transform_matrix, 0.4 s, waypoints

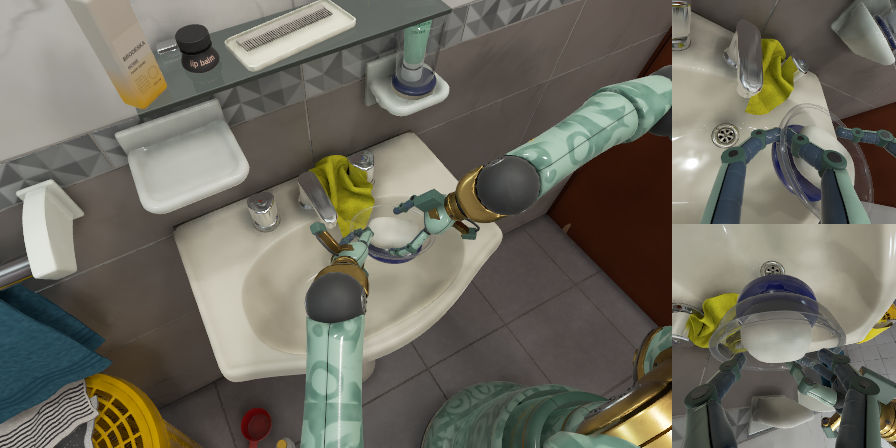R 401 198 105, 42 52 -74, -80 59 -4, 57, tips 0 -36 97, 0 32 97. L 431 249 93, 68 -51 -52, -18 -81 56, 0, tips 0 2 94, 0 -6 95. Camera 146 406 608, 51 -23 -83, -46 -89 -4
right matrix: -0.420 -0.803 0.422 0.401 -0.613 0.595 0.521 0.198 -0.669 -0.040 -0.742 0.105; gripper: 0.057; thumb: 0.000 -0.036 0.097; index: 0.000 0.032 0.097
left matrix: 0.710 -0.179 0.681 0.431 0.287 -0.809 -0.513 0.249 0.642 0.560 -0.523 0.093; gripper: 0.000; thumb: 0.000 0.002 0.094; index: 0.000 -0.006 0.095

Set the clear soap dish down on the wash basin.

right matrix: -0.420 -0.803 0.423 0.388 -0.613 0.595 0.520 0.166 -0.669 -0.041 -0.742 0.136; gripper: 0.058; thumb: 0.000 -0.034 0.096; index: 0.000 0.034 0.096
left matrix: 0.697 -0.140 0.703 0.425 0.321 -0.816 -0.481 0.268 0.641 0.561 -0.524 0.091; thumb: 0.000 -0.026 0.066; index: 0.000 0.030 0.043
